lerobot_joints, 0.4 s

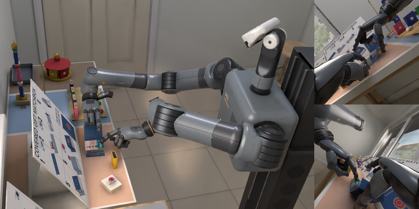R joints 38 41 -15 64 124 -92 -78, 586 -188 806, -9 66 -75, 0 75 66, 71, tips 17 -13 122, 29 105 124, 6 44 75, -13 40 67. L joints 100 0 -103 81 -140 92 -54, 503 -149 749, 47 10 -88, -86 -18 -48, 0, tips 35 -77 95, 30 -113 119, 6 -40 65, -13 -38 59. Torso joints 515. Base. Camera 531 977 1781, -12 -80 -58, -99 9 8
{"right_j1.pos": 38.3, "right_j2.pos": 41.5, "right_j3.pos": -14.6, "right_j4.pos": 64.3, "right_j5.pos": 124.4, "right_j6.pos": -91.6, "right_j7.pos": -78.2, "right_grip.pos": 74, "right_thumb_x.pos": 16.9, "right_thumb_y.pos": -13.3, "right_thumb_z.pos": 121.7, "right_index_x.pos": 29.0, "right_index_y.pos": 105.5, "right_index_z.pos": 123.7, "right_middle_x.pos": 5.6, "right_middle_y.pos": 43.8, "right_middle_z.pos": 75.0, "right_ring_x.pos": -13.1, "right_ring_y.pos": 40.0, "right_ring_z.pos": 66.9, "left_j1.pos": 100.1, "left_j2.pos": -0.1, "left_j3.pos": -102.7, "left_j4.pos": 81.5, "left_j5.pos": -139.6, "left_j6.pos": 92.4, "left_j7.pos": -54.2, "left_grip.pos": 0, "left_thumb_x.pos": 35.5, "left_thumb_y.pos": -76.9, "left_thumb_z.pos": 94.9, "left_index_x.pos": 29.9, "left_index_y.pos": -113.4, "left_index_z.pos": 119.3, "left_middle_x.pos": 5.6, "left_middle_y.pos": -40.3, "left_middle_z.pos": 64.6, "left_ring_x.pos": -13.0, "left_ring_y.pos": -37.8, "left_ring_z.pos": 59.0, "t1.pos": 514.5, "forward.pos": 0.0, "left.pos": 0.0, "turn_left.pos": 0.0}

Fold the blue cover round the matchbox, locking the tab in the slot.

{"right_j1.pos": 36.4, "right_j2.pos": 42.8, "right_j3.pos": -15.2, "right_j4.pos": 68.1, "right_j5.pos": 125.4, "right_j6.pos": -87.9, "right_j7.pos": -77.0, "right_grip.pos": 74, "right_thumb_x.pos": 17.0, "right_thumb_y.pos": -13.4, "right_thumb_z.pos": 121.7, "right_index_x.pos": 28.9, "right_index_y.pos": 104.7, "right_index_z.pos": 123.7, "right_middle_x.pos": 5.6, "right_middle_y.pos": 44.0, "right_middle_z.pos": 75.5, "right_ring_x.pos": -13.1, "right_ring_y.pos": 40.7, "right_ring_z.pos": 66.4, "left_j1.pos": 99.7, "left_j2.pos": -0.2, "left_j3.pos": -102.9, "left_j4.pos": 81.2, "left_j5.pos": -139.5, "left_j6.pos": 92.0, "left_j7.pos": -54.4, "left_grip.pos": 0, "left_thumb_x.pos": 35.5, "left_thumb_y.pos": -76.7, "left_thumb_z.pos": 94.9, "left_index_x.pos": 28.9, "left_index_y.pos": -107.2, "left_index_z.pos": 121.4, "left_middle_x.pos": 5.6, "left_middle_y.pos": -40.3, "left_middle_z.pos": 64.5, "left_ring_x.pos": -12.8, "left_ring_y.pos": -37.4, "left_ring_z.pos": 59.5, "t1.pos": 513.8, "forward.pos": 0.0, "left.pos": 0.0, "turn_left.pos": 0.0}
